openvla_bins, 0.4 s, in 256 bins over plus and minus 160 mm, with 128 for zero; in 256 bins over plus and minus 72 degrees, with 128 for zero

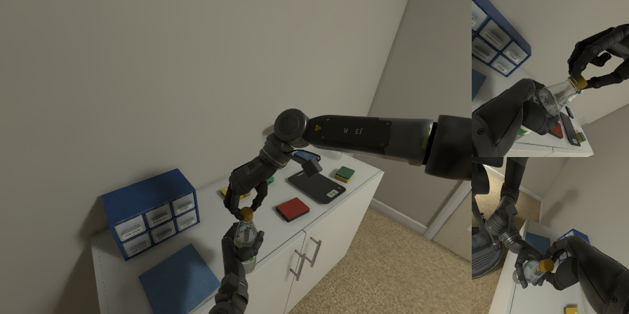R 27 130 491, 0 85 53, -97 14 -22, 20, tips 8 29 123, 26 64 125, 6 65 124, -10 43 56, -22 42 51. L 50 198 554, 71 -38 60, 71 37 -60, 24, tips 16 -26 122, 21 -70 124, 4 -61 122, -13 -65 120, -27 -79 108. Camera 637, 0 -85 -53

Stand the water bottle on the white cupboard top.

127 127 127 128 125 127 13 130 128 127 128 128 127 128 128 128 128 128 128 128 128 128 128 128 128 129 129 128 23 128 128 128 128 128 128 128 128 128 128 128 128 128 128 128
